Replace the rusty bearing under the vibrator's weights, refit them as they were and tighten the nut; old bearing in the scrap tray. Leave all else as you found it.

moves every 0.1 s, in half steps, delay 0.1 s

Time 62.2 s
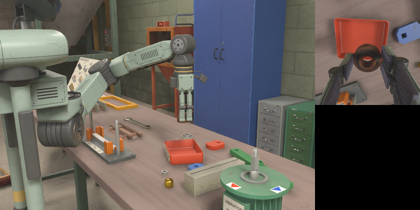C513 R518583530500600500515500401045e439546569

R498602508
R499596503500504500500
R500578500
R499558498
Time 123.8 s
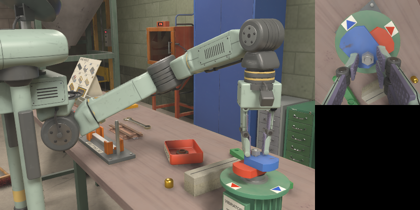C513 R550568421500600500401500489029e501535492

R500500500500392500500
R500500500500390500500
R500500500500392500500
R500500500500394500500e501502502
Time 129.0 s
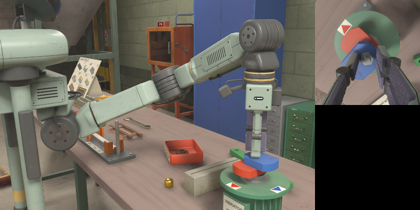C513 R550569421500600500508500600029e505543491

R500500500500392500500
R500500500500392500500
R500500500500392500500
R500500500500392500500
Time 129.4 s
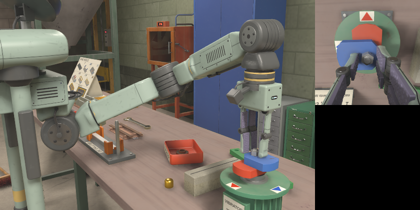C513 R550569421500600500433500574029e504540492

R500500500500390500500
R500500500500392500500
R500500500500390500500
R500500500500392500500
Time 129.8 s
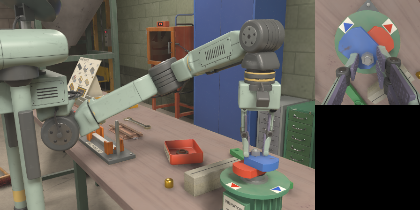C513 R550569421499600500400499499029e502537492

R501498502499392498500
R500500500499392498500
R500500500500394500500
R500500500500390500500
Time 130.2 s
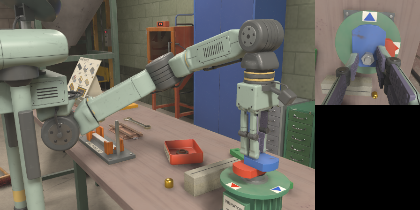C513 R550569421500600500432500426029e501533493

R500500500500390500500
R500498500500392500500e499498498
R500500500500394500500
R500502500500408500500
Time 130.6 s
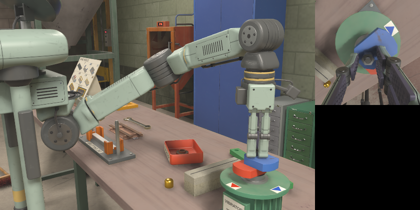C513 R550569421500600500507500400029e500531492

R500500500500428500500e500500500
R500498500500458500500
hold
hold
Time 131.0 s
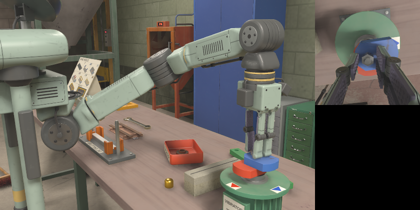C513 R550569421500600500541500409029e499531492

R500500500500500500471
R500500500
hold
hold
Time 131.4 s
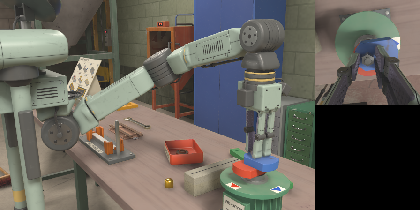C513 R550569421500600500541500409019e499531492

hold
hold
hold
hold
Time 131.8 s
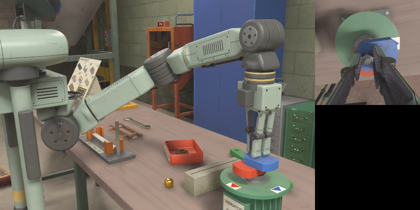C513 R550569421500600500541500409018e499531492

R498500501500504500500
R498500501500524500500
R498500501500550500500
R498500501500578500500
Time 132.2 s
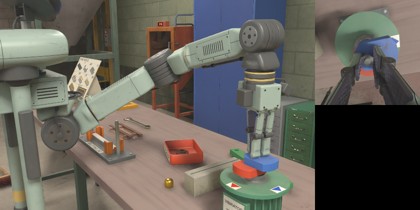C513 R550569421500600500523500403018e500532492

R498500501500600500500
R498500501500608500500
R498500501500610500500
R499500503500610500500
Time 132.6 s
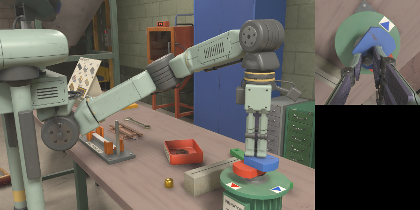C513 R550569421500600500449500414018e502536492

R499500503500612500500
R499500503500608500500
R499500503500610500500
R499500503500612500500
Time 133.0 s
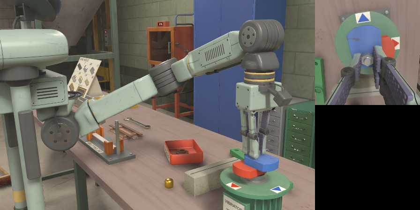C513 R550569421500600500402500480018e503539492

R499500503500612500500
R502500504501608502500
R502500504501610502500
R502500504500610500500
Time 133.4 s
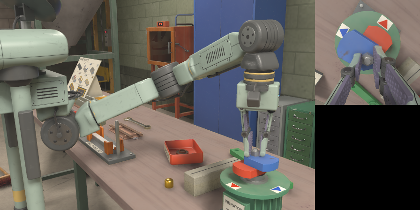C513 R550569421500600500419500558018e504542492

R502500504500612500500
R502500504500610500500e498494501
R503500501500610500500
R503500501500610500500
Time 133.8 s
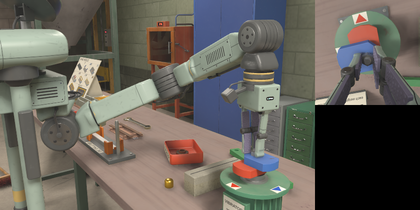C513 R549569421500600500488500599018e505542492

R503500501500606500500
R503500501500588500500
R503500501500564500500
R503500501500536500500
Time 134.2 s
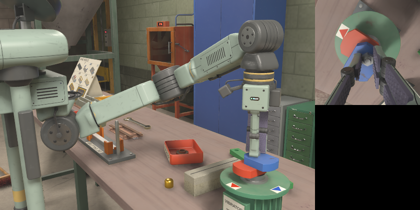C513 R550569421500600500551500586018e505544492

hold
hold
hold
R503500501502502499518
hold
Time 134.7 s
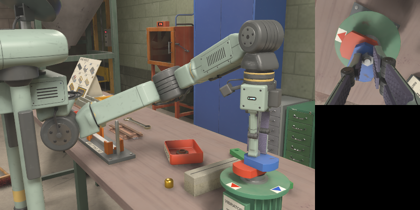C513 R550569421500600500555500583018e505544491

hold
hold
hold
hold
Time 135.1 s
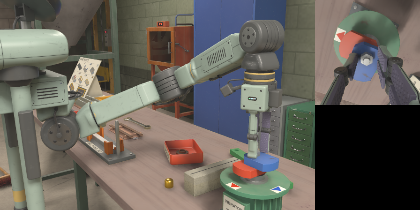C513 R550569421500600500556500583036e505544491

hold
hold
R499486498
R498472501
R497466506500498500500
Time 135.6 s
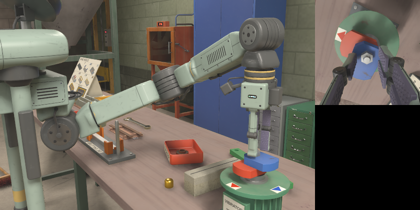C513 R550566421500600500556500583036e505542490

R493468517500492500520
R484480542500484500500
R474496570500476500500e485490583
R469508591498470501500e475486606
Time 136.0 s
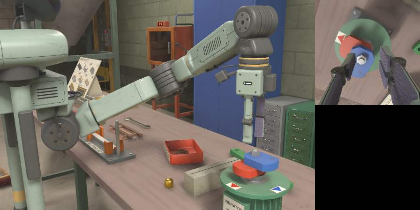C513 R546562430501600500546499589047e503539500

R465512596498466501500e468492610
R461514602501464502500
R461514600501466502500
R461514602501464502500
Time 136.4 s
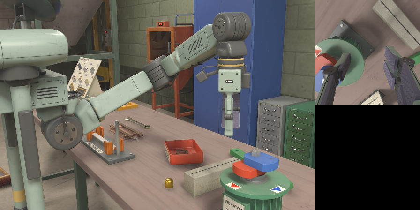C513 R538565452501600500522500598056e495539523

R462514604499464503500
R462514604499464503500
R463514601501464502500
R462514599501466502500e422492575
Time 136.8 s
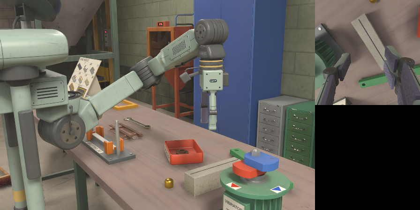C513 R530567474501600500495500600056e482541543

R461514600501466502500e407480572
R461512602501464502500e409490564
R463512601501464502500
R463514601501466502500
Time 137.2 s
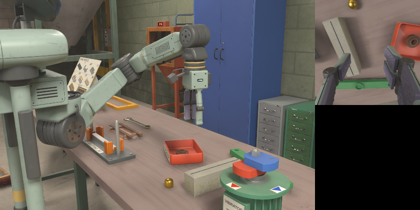C513 R522570497500600500468500595056e463540558

R461514602500464500500
R462512599500466500500e414510539
R463512601501466502500e401488528
R462514599501464502500e402488520
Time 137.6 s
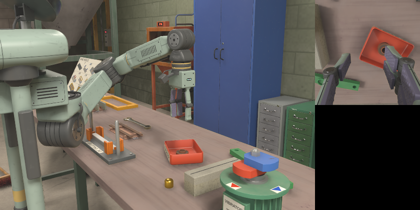C513 R513573519500600500444501583056e442542567

R461514602501464502500e412502517
R461514602501464502500
R463512601500464500500
R462512599502466499500
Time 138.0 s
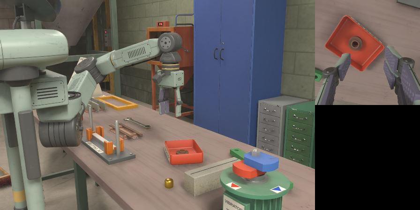C513 R505576541500600499424501565056e424544571

R462514599503466501500e433494497
R463514601501464502500e433476488
R463512601500464500500e442488490
R462512599502466499500e454504495
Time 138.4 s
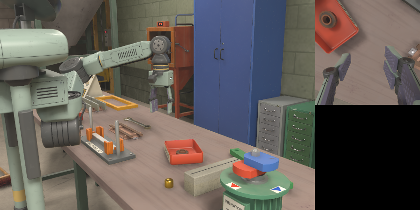C513 R497579564500600499409500542056e410543569

R462514599503466501500e462510497
R462512599501466502500e470508498
R463512601500466500500
R463514601502464499500
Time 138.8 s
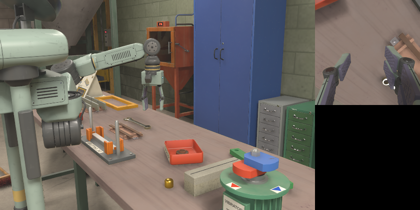C513 R489582586500600499401500517056e403545569

R461514602503464501500
R461514602503464501500
R465514600502466499500
R465514600502466499500
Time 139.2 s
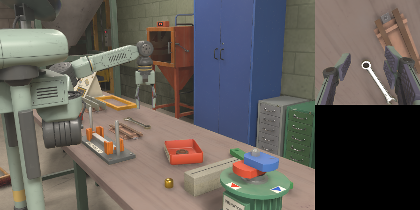C513 R480585608500600499401500490056e402547570

R465512600503464501500
R465512600503464501500
R466514598502466499500
R467512592502468499500
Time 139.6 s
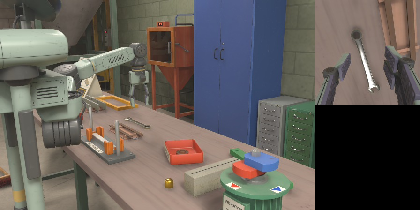C513 R472588630500600499407500464056e407549571

R472510583503472501500
R481508562503478501500
R490506537503488501500
R497502515
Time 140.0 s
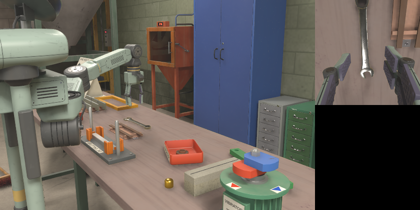C513 R466590644500600499414500449056e416551573

R502500504502498499500
hold
R502500499500500500500
R502500499500500500477
R503508501
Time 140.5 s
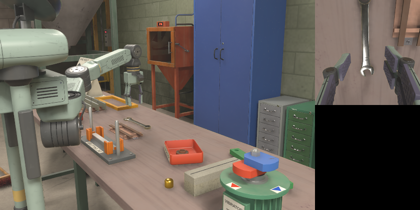C513 R466590644500600500415500448056e416551573

R504520500
R506540499
R508556498500498500500
R509570500500496500500
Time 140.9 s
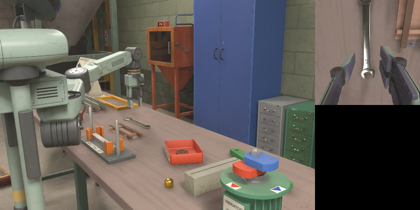C513 R467596644500600500415500448033e414554574

R508576498500496500500
R505566497500496500500
R502548499
R500530500
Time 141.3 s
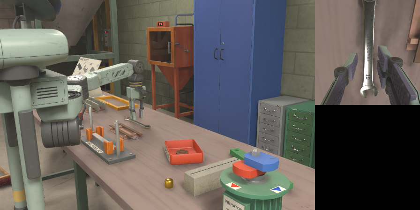C513 R469611644500600500416500445033e412561575

R500520500
hold
hold
R500500500500500500467
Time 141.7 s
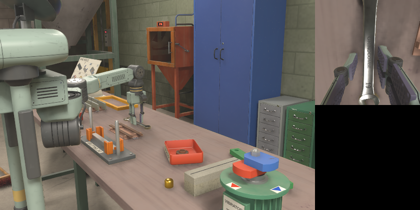C513 R469615644500600500416500445033e411562575

R500500500
hold
hold
hold
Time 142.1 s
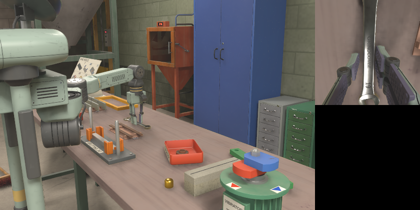C513 R469615644500600500416500445020e411562575

hold
hold
hold
hold
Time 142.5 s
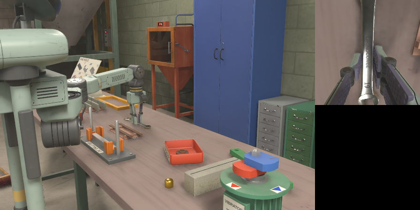C513 R469615644500600500416500445019e411562575

hold
R500488500
R500472500
R500446500
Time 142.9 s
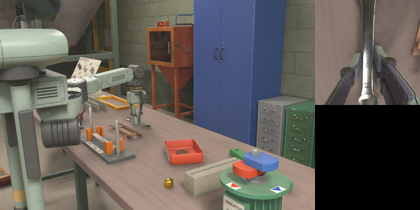C513 R469613644500600500416500445019e412561575

R500422500
R500402500500504500500
R502394499500506500500
R503392494501508502500
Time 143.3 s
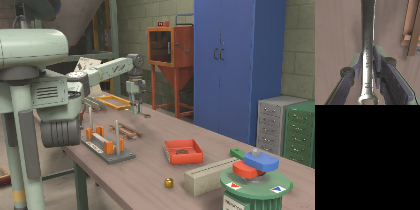C513 R469595644501600500415500447019e417552573

R504392486501510502500
R508396468500510500500
R514408450500510500500
R520430431500510500500
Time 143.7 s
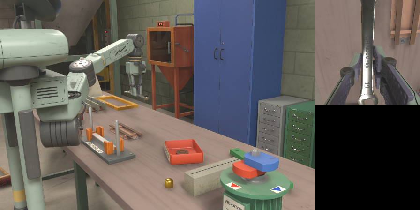C513 R470572639500600500412500453019e420541569

R525450414498510501500
R526470404498510501500
R528486399497508499500
R529496396497508499500
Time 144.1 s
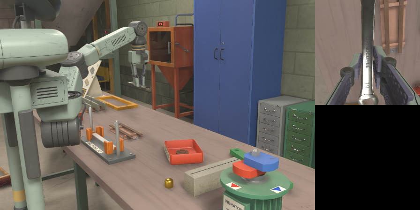C513 R476563620500600501409500460019e410536566

R530500394497510499500
R530500395498510501500
R529500396498510501500
R529502396497510499500
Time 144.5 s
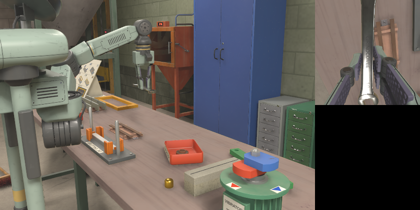C513 R482562597499600501406500466019e404534565

R530502395497510499500e495488491
R530500395497508499500e505494497
R532500394497508499500e516512509
R530500395497510499500e524510510
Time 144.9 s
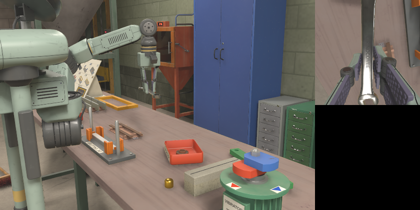C513 R489562574500600501404500473019e405533564

R530500395498510501500
R530500395500510500500
R531500393499510498500
R531500393497510499500
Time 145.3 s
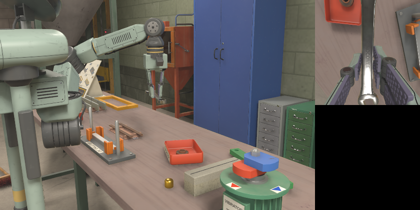C513 R495562551499600501402500480019e412530564

R530500395497510499500e554492499
R532500394497510499500e565502504
R530500395499510498500e570500499
R529500396500510500500e580504496
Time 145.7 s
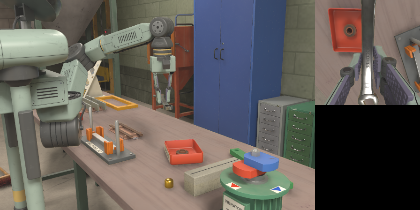C513 R502563528500600500401500488019e426529563

R530500395500510500500e582498488
R531500397497508499500e586500483
R530498395497508499500e592504478
R530498395497510499500e599508472
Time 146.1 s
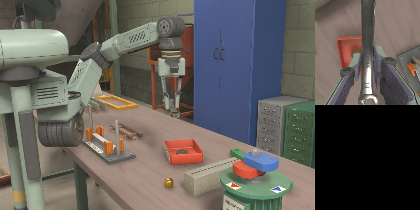C513 R508563505500600500400500495019e445529559

R530500395500510500500e600506463
R529500396500510500500e590498452
R530500395499510498500e593508446
R530498395499510498500e586506441
